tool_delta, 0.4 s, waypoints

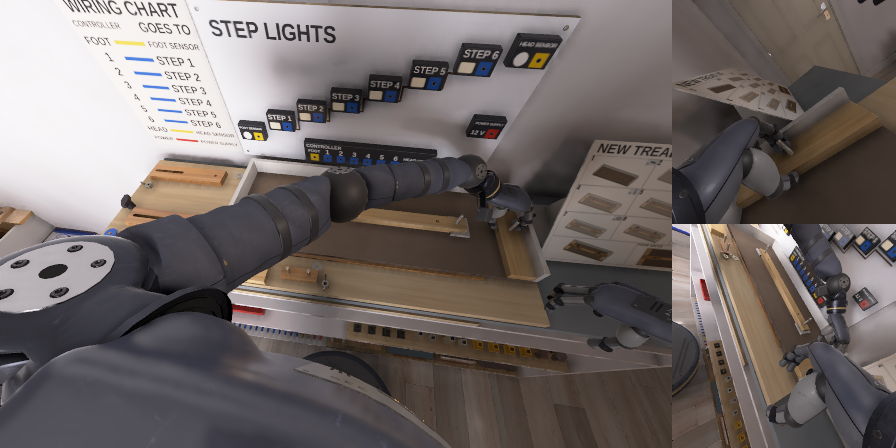R 435 476 102, 0 100 0, -53 0 85, 60, tips 15 9 124, 24 84 125, 6 84 125, -10 40 66, -21 39 60. L 444 536 360, 31 95 -4, -94 31 13, 34, tips 15 -22 124, 24 -72 126, 7 -71 125, -10 -40 66, -21 -39 60. Base. Head 26 56. Camera 1469, 0 83 56, 100 0 0

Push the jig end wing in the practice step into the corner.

R499500501500500500499t500500500i500500500m500500500r500500500l500501500 L497498501500500500501t499499500i500500500m500494501r500500500l500500500 B500500500 E499500
